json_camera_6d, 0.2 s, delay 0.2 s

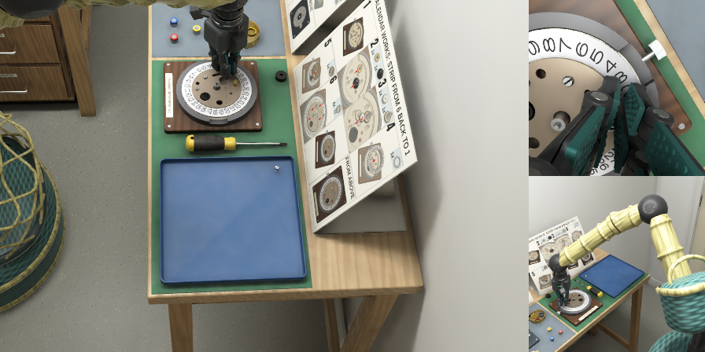R -87 -242 1723, -8 52 85, 73 -55 40, 8. Camera 1396, 7 -53 -85
{"arm": {"position": [-0.087, -0.242, 1.723], "rotation": [-0.674, -0.655, 0.342, 0.734, -0.546, 0.403], "gripper": 0.008}}

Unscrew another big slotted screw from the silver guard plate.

{"arm": {"position": [-0.092, -0.231, 1.716], "rotation": [-0.996, -0.059, -0.069, 0.013, -0.848, 0.529], "gripper": 0.000}}
